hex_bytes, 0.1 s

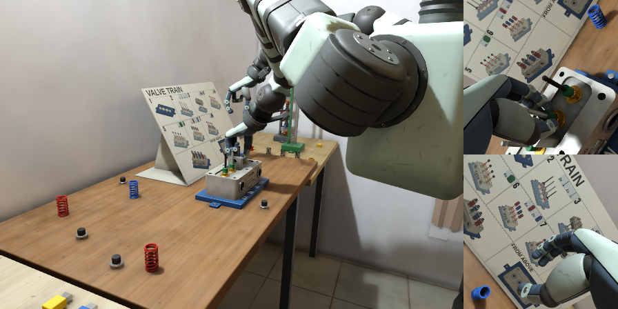R 24 159 1087, -1 100 0, -95 0 30, 34, tips 12 16 104, 20 63 105, 5 63 105, -8 34 55. L 27 263 880, 0 100 0, 80 0 -60, 9, tips 13 -29 104, 20 -50 105, 5 -50 105, -8 -34 52. Base. Camera 350, 1 27 96, 100 -3 0

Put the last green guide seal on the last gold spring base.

80080080080080080093F800800800800800800800800800800800800800800800800800800F0D7F28058088008008008008008008007FF7EE800800800
